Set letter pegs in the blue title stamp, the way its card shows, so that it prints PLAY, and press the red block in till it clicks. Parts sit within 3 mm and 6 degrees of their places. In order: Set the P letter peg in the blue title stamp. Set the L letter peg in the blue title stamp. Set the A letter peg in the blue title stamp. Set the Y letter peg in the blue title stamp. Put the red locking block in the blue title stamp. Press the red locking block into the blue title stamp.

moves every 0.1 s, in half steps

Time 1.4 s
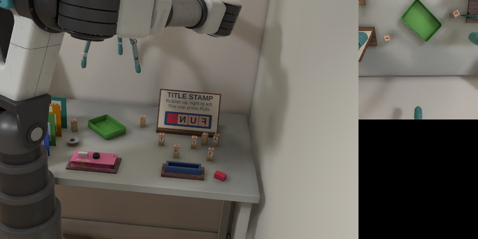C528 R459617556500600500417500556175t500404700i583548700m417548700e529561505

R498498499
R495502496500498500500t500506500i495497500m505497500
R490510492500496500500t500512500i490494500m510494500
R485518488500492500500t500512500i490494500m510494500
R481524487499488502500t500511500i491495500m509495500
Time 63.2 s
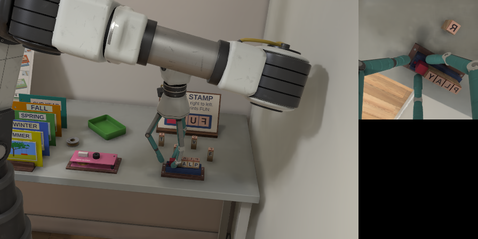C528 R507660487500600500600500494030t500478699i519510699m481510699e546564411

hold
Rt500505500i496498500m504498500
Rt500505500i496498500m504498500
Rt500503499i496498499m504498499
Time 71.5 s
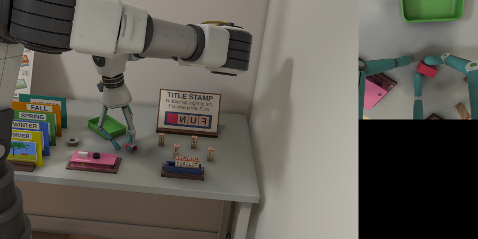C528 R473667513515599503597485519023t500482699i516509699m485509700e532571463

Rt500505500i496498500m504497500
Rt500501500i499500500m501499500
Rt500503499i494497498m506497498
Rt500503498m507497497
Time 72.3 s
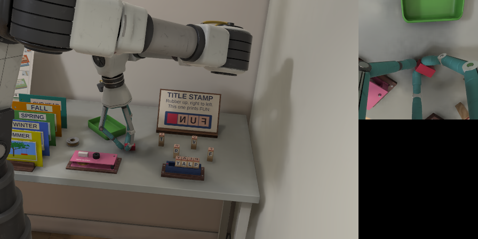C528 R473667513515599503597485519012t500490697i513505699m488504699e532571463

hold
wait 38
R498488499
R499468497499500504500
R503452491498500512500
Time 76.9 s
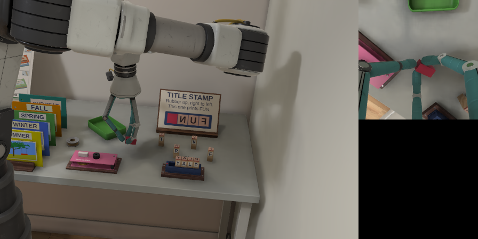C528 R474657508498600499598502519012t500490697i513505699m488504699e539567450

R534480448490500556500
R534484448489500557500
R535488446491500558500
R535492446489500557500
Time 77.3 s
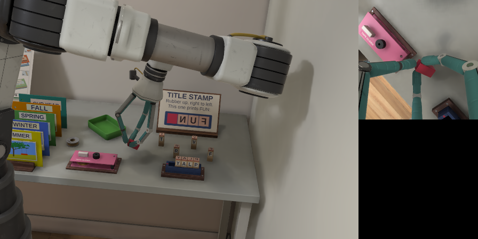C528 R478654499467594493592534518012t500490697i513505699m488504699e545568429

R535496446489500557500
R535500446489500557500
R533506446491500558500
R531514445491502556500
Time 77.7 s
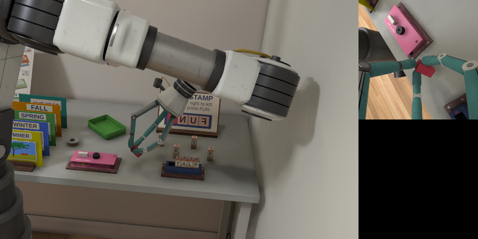C528 R482653490438578487576563515012t500490697i513505699m488504699e545572415

R528524448490502556500
R523534457491500550500
R516540472492500542500
R507538485495500528500
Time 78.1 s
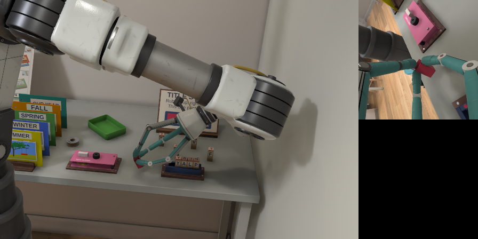C528 R486657482418556484555583510012t500490697i513505699m488504699e542579412

R500530494
R497520497
hold
hold
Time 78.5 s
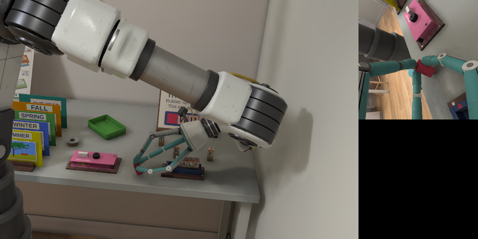C528 R486661481415550483549587509012t500490697i513505699m488504699e540583414

hold
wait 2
Rt500499501i494499499m506500499
Rt500495502i499502500m501502500
Rt500490502i503505501m495506501
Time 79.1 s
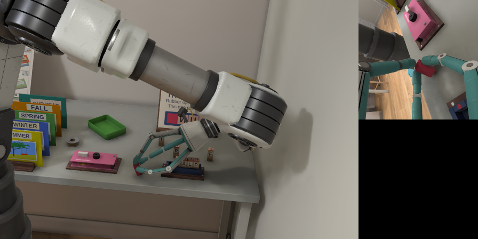C528 R486661481415550483549587509014t500488698i514505699m488505699e540583414

Rt500490501i505505500m494506500
Ri505504500m494505500
Ri503502500m497502500
hold
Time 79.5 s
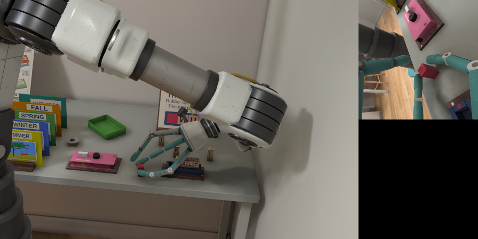C528 R486661481415550483549587509031t500478699i519511699m481511699e540583414

hold
R496496499503500491500
R494494498505500472500e513464481
R491490497509500455500
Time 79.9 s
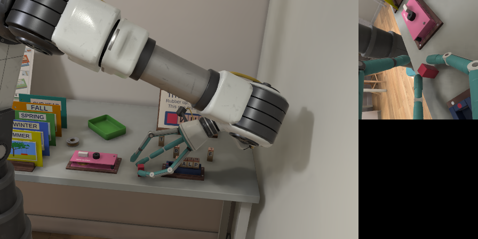C528 R486661481416552484552585510031t500478699i519511699m481511699e541581413

R488488498510498444500
R486488497512498441500
R488490498512498441500
R486492497512500441500
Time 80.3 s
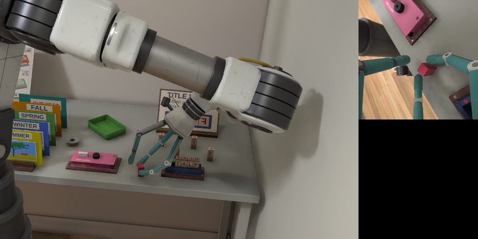C528 R486662481440579487577561515031t500478699i519511699m481511699e544572409

R486494497514500441500
R484494497514500441500
R486496497512500441500
R484498497512500441500
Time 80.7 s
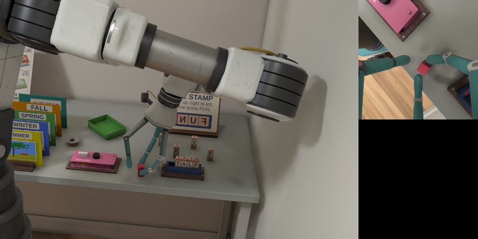C528 R485662481469595493593531519031t500478699i519511699m481511699e545567410

R485502499512500439500
R487500500511500449500
hold
hold
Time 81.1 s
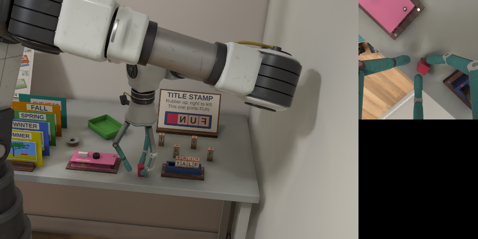C528 R485663481496600499598504520031t500478699i519511699m481511699e545568419

R500498500502500494500
hold
R497498501
hold
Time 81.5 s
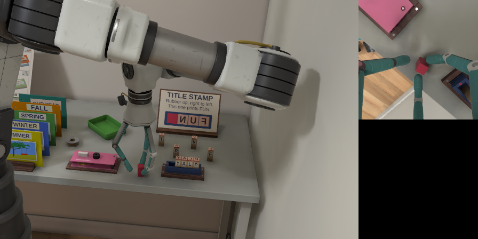C528 R486663481500600500598500520031t500478699i519511699m481511699e545568420

Rt500503500i498499500m502499500
Rt500505500i496497500m504497500
Rt500505500
Rt500505500i496498500m504498500
Rt500504500i496498500m504498500
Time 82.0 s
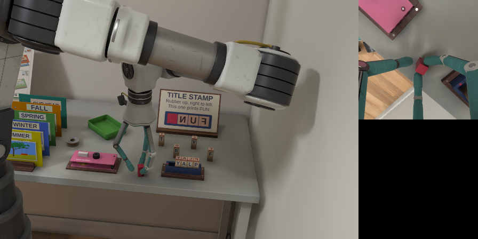C528 R486663481500600500598500520020t500484699i515508699m485508699e545568420

Rt500503499i496498499m504498499
Rt500504498i493496497m507496497
hold
Rt500503499i493497498m507497498
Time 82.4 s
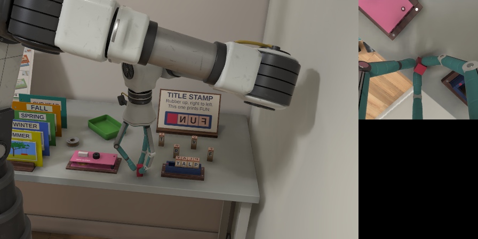C528 R486663481500600500598500520013t500489698i513505698m487505698e545568420

Rt500502500
R498494499
R500476500498502499500i493498498
R508454503496504501500m507498498
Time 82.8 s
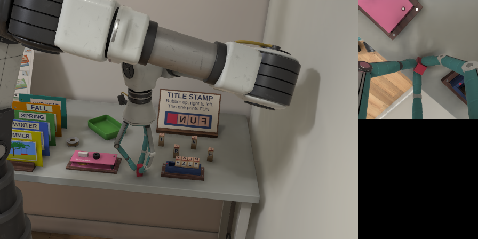C528 R486662481500600500598500520012t500490698i513505699m487505699e545568420

R532442513491512501500
R559444520485520499500e508464496
R583456530481528500500e506468502
R591472535477534499500e504478514
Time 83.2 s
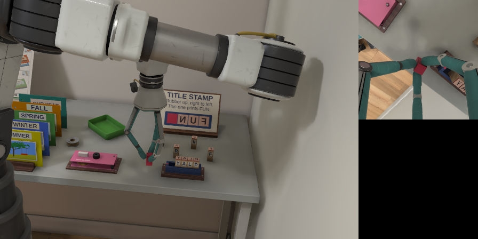C528 R494654483500600493599501510012t500490698i513505699m487505699e547563420

R580496532480532497500e500492519
R559512524484526497500
R533516513491516497500
hold
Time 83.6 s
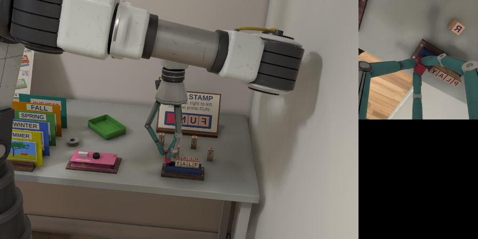C528 R505654487499599484600501495012t500490698i513505699m487505699e546562423

hold
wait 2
R498498499
R500500500499500497500
R506502502498500495500
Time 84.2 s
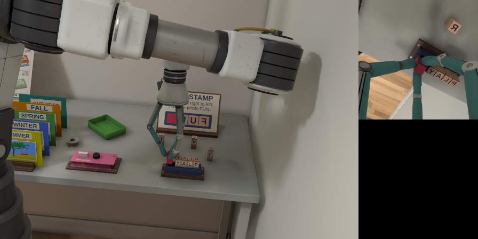C528 R506655487499598482600500493012t500490698i513505699m487505699e546562424

R508504503498500493500
R504506501
R499506502
R498504506
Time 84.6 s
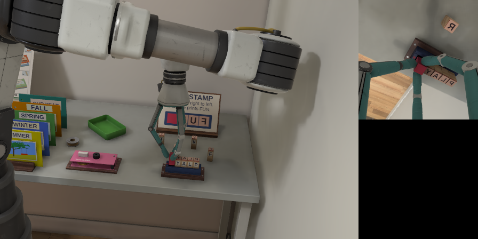C528 R507656488502598482600497493012t500490698i513505699m487505699e546563425

R497502508
R498502506m507499498
R498504499506500500500i493499498
R499504491515500499500
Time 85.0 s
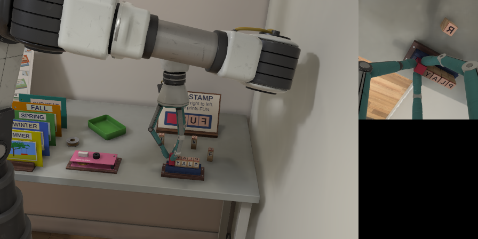C528 R507657489502598482600497493012t500490698i513505699m487505699e546563426

R497508484524500498500
R495516484528500497500t500499500i495499499m506500499
R496518486526500498500
Rm505499499
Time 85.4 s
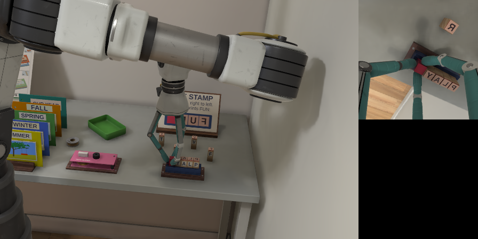C528 R507660487503600496600496493013t500489698i513506699m487506699e547563416

Rt500501500
hold
Ri494498498m506498498
Rt500502500i493498498m507498498
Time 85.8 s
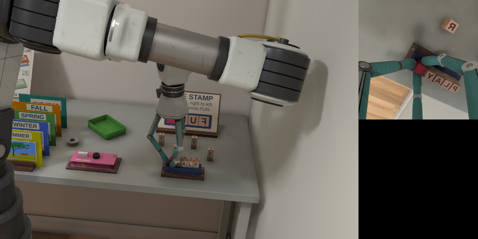C528 R507660487503600499600497493013t500490698i513505699m487505699e547563413

Rt500501500i495499499m505499499
Ri498500500m502500500
Rt500499500i501501500m500501500
Rt500498500i501501500m499501500
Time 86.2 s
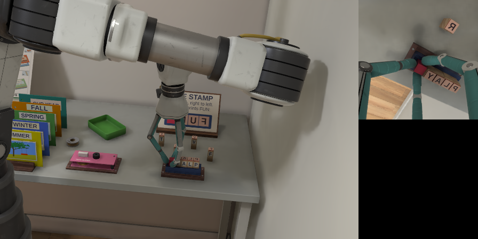C528 R507660487503600499600497493014t500489698i514506699m486506699e547563413

Rt500497500i502501500m498501500
Rt500497500i502501500m498502500
Rt500494500i505503500m495503500
Rt500493500i504504500m496503500
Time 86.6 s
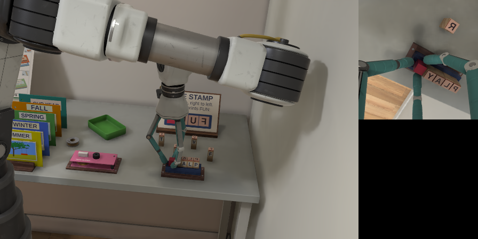C528 R507661487503600499600497493024t500483698i518508699m482508699e547563413

Rt500494501m498503500
hold
R498494499i500501500
R503476499501498504500
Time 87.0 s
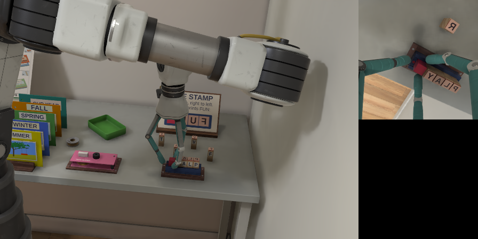C528 R507660487503600499600497493030t500479699i519510699m481510699e547563413

R509460499500498506500
R526464498
R537480498
R532502498
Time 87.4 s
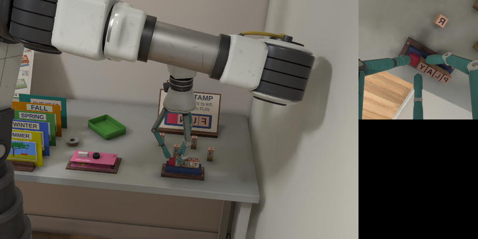C528 R512656487500600499600500494030t500479699i519511699m481510699e547560410

R518516498
R505526498
R501532498t500499500
R503534499t500499501
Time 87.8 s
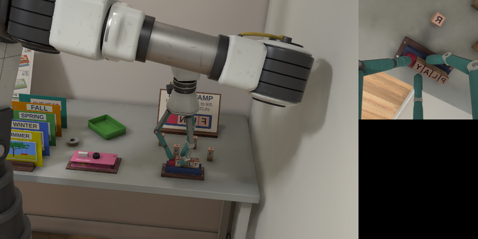C528 R512657487499600500600501494028t500481697i519511699m481510699e547561409

R503528497t500498502
R505514498t500496503
R505502498t500495504
R505492498t500495504
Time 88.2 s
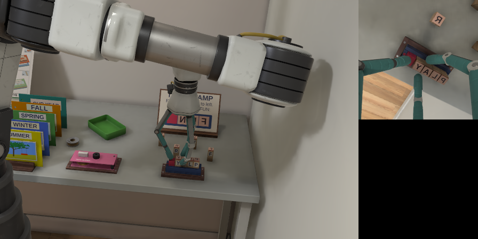C528 R513657487499600500600501494030t500479699i519511699m481510699e547561408

R499488497t500496504
R475492500
R451498500501500498500
R451512502t500499500
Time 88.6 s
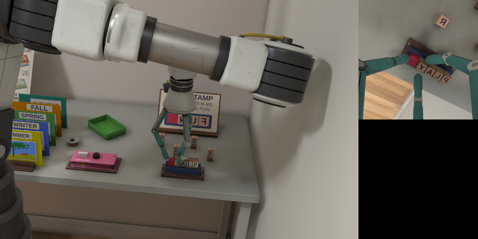C528 R509656487500600500600500494032t500476702i519511699m481510699e547561409

R468524502t500501498e501506517
R483522501t500502498e499508510
Re499502502
hold
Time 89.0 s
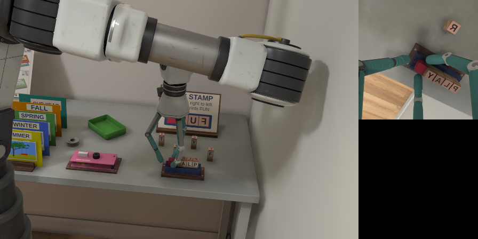C528 R507660487500600500600500494030t500478700i519511699m481510699e547562412

hold
hold
Rt500504499i498499500m502499500
Rt500506499i496498500m504498500
Rt500505500
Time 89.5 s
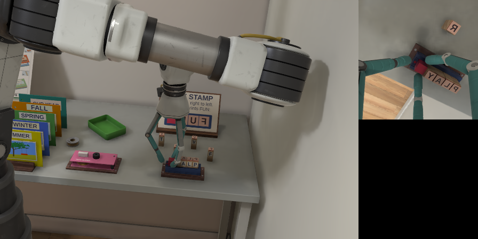C528 R507660487500600500600500494025t500481699i517510699m483509699e547562412

Rt500504500i496498500m504498500
Rt500504500i496498500m504498500
Rt500502499i498499499m502499499
Rt500504499i494497498m506496498
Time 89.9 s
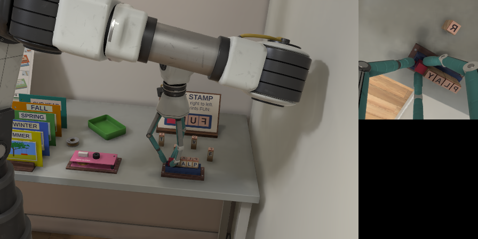C528 R507660487500600500600500494017t500486699i514508699m486508700e547562412

Rt500503499
Rt500503499i494497498m507496498
Ri494497498
hold
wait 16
